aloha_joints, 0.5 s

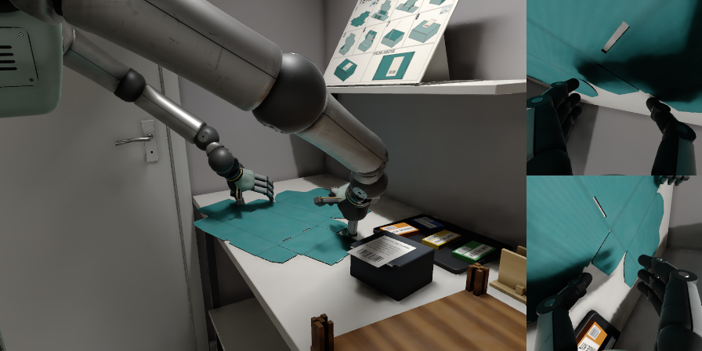R joints 59 14 -85 38 -28 21 46, 720 -17 827, 34 69 -64, 27 58 77, 68, tips 0 -43 145, 23 43 147, 0 43 147, -23 43 147. L joints 59 43 -102 83 -21 -57 63, 645 338 811, 63 35 -69, -66 71 -24, 99, tips 0 58 146, 23 -58 146, 0 -58 146, -23 -58 146. Torso joints 832. Base. Camera 113 -671 1186, 47 84 -26, 86 -50 -6
[1.034, 0.756, -1.772, 1.455, -0.361, -0.993, 1.097, 0.78, 0.000, 0.058, 0.146, 0.023, -0.058, 0.146, 0.000, -0.058, 0.146, -0.023, -0.058, 0.146, 1.022, 0.252, -1.491, 0.667, -0.482, 0.362, 0.803, 0.54, 0.000, -0.043, 0.145, 0.023, 0.043, 0.147, 0.000, 0.043, 0.147, -0.023, 0.043, 0.147, 0.832, 0.000, 0.000, 0.000]

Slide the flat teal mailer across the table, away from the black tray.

[1.103, 0.836, -1.957, 1.544, -0.150, -0.889, 0.963, 0.82, 0.000, 0.063, 0.145, 0.023, -0.058, 0.146, 0.000, -0.058, 0.146, -0.023, -0.058, 0.146, 0.852, 0.515, -1.414, 1.238, -0.342, -0.036, 0.926, 0.68, 0.000, -0.060, 0.144, 0.023, 0.042, 0.147, 0.000, 0.042, 0.147, -0.023, 0.042, 0.147, 0.833, 0.000, 0.000, 0.000]
